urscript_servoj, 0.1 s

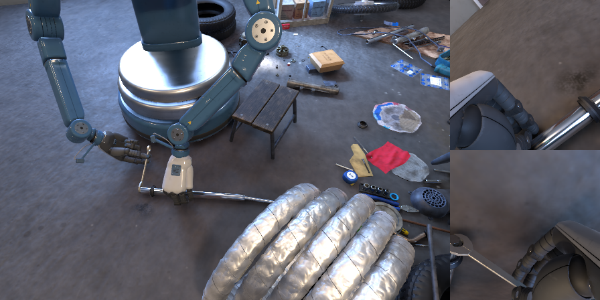R joints -11 29 -23 75 86 -56 98, 401 -173 78, 31 94 -12, -37 0 -93, 6, tips 22 51 177, 34 79 179, 8 78 178, -14 61 79, -31 59 72. L joints 41 12 -106 65 1 -42 91, 590 -49 36, -2 0 -100, -96 30 2, 0, tips 19 -65 169, 33 -74 179, 4 -73 178, -17 -73 172, -39 -77 155. Torso joints 23. Camera 1190 78 1002, -64 8 -77, 15 99 -3
servoj([-0.1914, 0.5051, -0.4070, 1.3130, 1.5001, -0.9829, 1.7132]) # right
rq_move(244) # right
set_thumb([0.022, 0.051, 0.177]) # right
set_index([0.034, 0.079, 0.179]) # right
set_middle([0.008, 0.078, 0.178]) # right
set_ring([-0.014, 0.061, 0.079]) # right
set_little([-0.031, 0.059, 0.072]) # right
servoj([0.7237, 0.2103, -1.8463, 1.1378, 0.0111, -0.7323, 1.5946]) # left
rq_move(255) # left
set_thumb([0.019, -0.065, 0.169]) # left
set_index([0.033, -0.074, 0.179]) # left
set_middle([0.004, -0.073, 0.178]) # left
set_ring([-0.017, -0.073, 0.172]) # left
set_little([-0.039, -0.077, 0.155]) # left
set_torso([0.023])

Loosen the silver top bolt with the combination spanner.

servoj([-0.1911, 0.5048, -0.4068, 1.3133, 1.4992, -0.9809, 1.7151]) # right
rq_move(255) # right
set_thumb([0.028, 0.079, 0.166]) # right
set_index([0.031, 0.063, 0.173]) # right
set_middle([0.008, 0.069, 0.174]) # right
set_little([-0.030, 0.059, 0.072]) # right
servoj([0.7260, 0.2188, -1.8449, 1.1597, 0.0137, -0.7451, 1.5909]) # left
set_thumb([0.019, -0.068, 0.167]) # left
set_index([0.032, -0.070, 0.177]) # left
set_middle([0.004, -0.070, 0.176]) # left
set_ring([-0.017, -0.072, 0.172]) # left
